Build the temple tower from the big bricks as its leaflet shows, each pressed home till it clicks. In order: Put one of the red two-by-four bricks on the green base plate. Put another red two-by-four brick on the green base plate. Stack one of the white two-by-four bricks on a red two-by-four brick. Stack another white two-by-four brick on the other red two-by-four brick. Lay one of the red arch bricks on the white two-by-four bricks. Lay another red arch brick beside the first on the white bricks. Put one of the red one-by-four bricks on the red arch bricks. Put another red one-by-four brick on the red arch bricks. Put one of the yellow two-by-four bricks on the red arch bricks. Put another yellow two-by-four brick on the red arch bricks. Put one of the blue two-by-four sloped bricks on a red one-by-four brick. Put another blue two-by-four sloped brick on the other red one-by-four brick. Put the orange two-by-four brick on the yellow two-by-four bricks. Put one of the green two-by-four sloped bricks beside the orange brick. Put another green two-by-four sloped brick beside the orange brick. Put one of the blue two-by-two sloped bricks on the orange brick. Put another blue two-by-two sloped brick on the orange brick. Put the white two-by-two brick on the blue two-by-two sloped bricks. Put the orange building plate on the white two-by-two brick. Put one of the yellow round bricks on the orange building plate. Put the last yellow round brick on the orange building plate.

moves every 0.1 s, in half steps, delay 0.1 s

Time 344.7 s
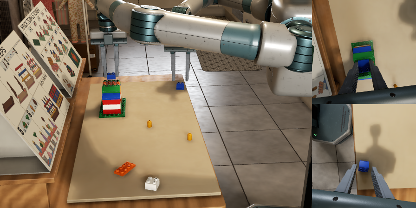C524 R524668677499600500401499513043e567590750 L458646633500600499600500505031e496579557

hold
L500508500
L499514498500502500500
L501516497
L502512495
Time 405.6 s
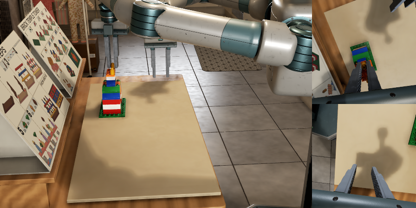C524 R504662674500600500400500496043e555586741 L460638635500600501599500488015e497574558

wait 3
L505500496
L505496496
hold
L505496496500500500513
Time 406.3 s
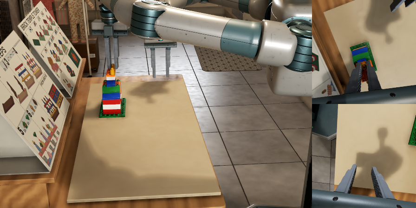C524 R504662674500600500400500496043e555586741 L460638635500600501599500488015e497575558

hold
hold
hold
L501494497
L503472497
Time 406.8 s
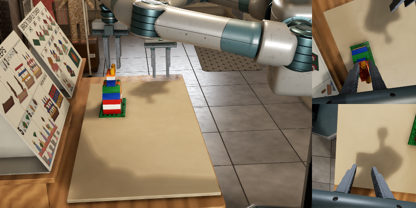C524 R504662674500600500400500496043e555586741 L460638635500600501599500488028e497575557

L506448493
L515438477
L526444456
L544460424
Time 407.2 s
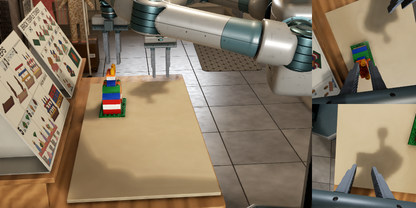C524 R504662674500600500400500496043e555586741 L461631634500600501599500488028e497570554

L558472397
L570482380e497484367
L573488375e505484364
L566494390
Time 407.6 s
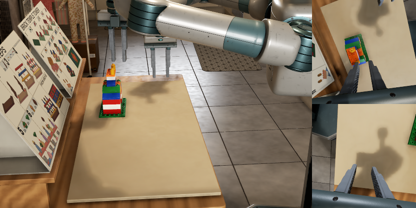C524 R504662674500600500400500496043e555586741 L470627618499600501599501488028e497567534

L553496414
L535498446
L519500470
hold
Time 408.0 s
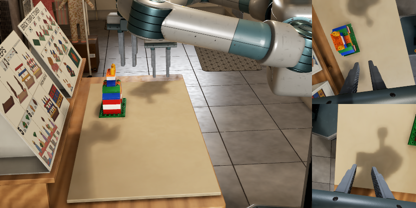C524 R504662674500600500400500496043e555586742 L477626605499600501599501488028e498566522

L504500494
hold
hold
hold
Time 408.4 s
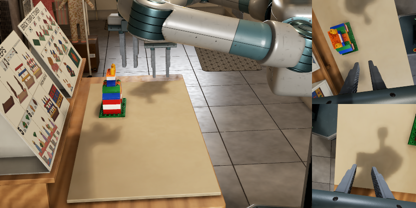C524 R504662674500600500400500496043e555586742 L478627604500600501599500488028e498566522

hold
hold
hold
L502498499
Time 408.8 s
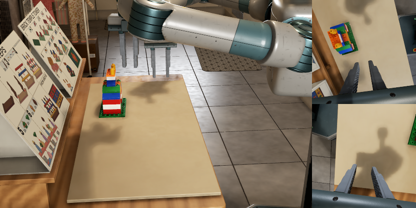C524 R504662674500600500400500496043e555586742 L478627604500600501599500488028e498566522

hold
hold
hold
hold
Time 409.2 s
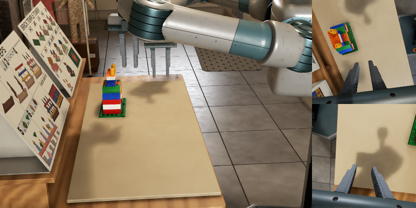C524 R504662674500600500400500496043e555586742 L478627604500600501599500488028e498566522

done
